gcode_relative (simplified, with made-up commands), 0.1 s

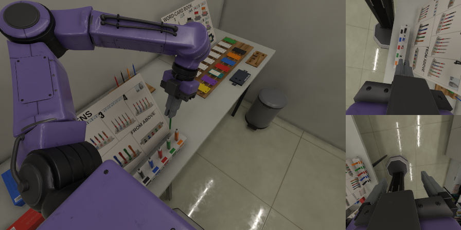R 380 -188 416, 0 0 -100, 0 -100 0, 94. L 356 231 260, -41 3 -91, 5 100 1, 4. Base. Head 36 54. Camera 109 43 673, 48 35 -81, 59 -81 0

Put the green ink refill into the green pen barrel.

T2 G91 G1 X-4.1 Y-1.4 Z-1.8 A0.0 B0.0 C0.0 S0.0
